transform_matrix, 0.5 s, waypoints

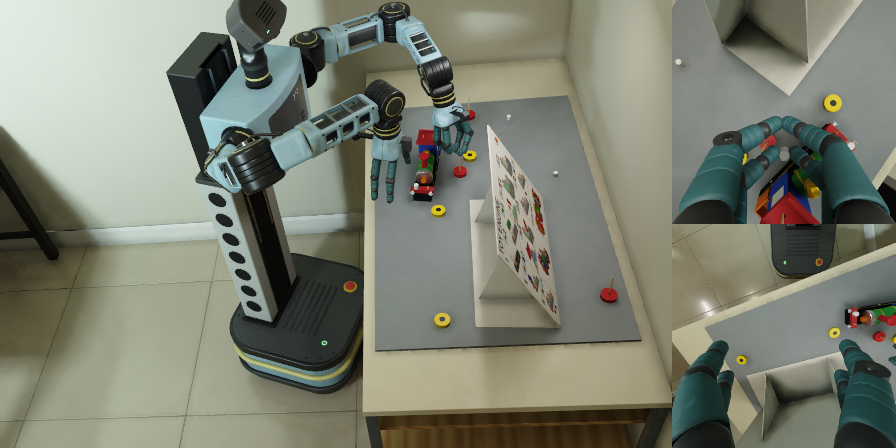R 433 -130 1075, 0 0 -100, 0 100 0, 112, tips 19 -66 131, 19 66 131, -19 66 131, -19 -66 131. L 508 162 924, 28 -20 -94, -60 -80 -1, 0, tips 19 4 131, 19 -8 131, -19 -12 131, -19 13 131. Base. Camera 890 -1253 2213, -34 60 -72, 92 36 -13
right matrix: -1.000 0.000 -0.002 0.433 0.000 1.000 -0.001 -0.130 0.002 -0.001 -1.000 1.075; gripper: 0.112; thumb: 0.019 -0.066 0.131; index: 0.019 0.066 0.131; middle: -0.019 0.066 0.131; ring: -0.019 -0.066 0.131
left matrix: 0.748 -0.600 0.283 0.508 -0.566 -0.800 -0.200 0.162 0.346 -0.011 -0.938 0.924; gripper: 0.000; thumb: 0.019 0.004 0.131; index: 0.019 -0.008 0.131; middle: -0.019 -0.012 0.131; ring: -0.019 0.013 0.131
base: 0.000 0.000 0.000

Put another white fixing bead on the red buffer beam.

right matrix: -1.000 0.000 -0.003 0.433 0.000 1.000 0.000 -0.131 0.003 0.000 -1.000 1.075
left matrix: 0.592 -0.776 0.218 0.460 -0.729 -0.631 -0.266 0.077 0.344 -0.001 -0.939 0.875; thumb: 0.019 0.002 0.130; index: 0.019 -0.004 0.129; middle: -0.019 -0.006 0.129; ring: -0.019 0.008 0.129
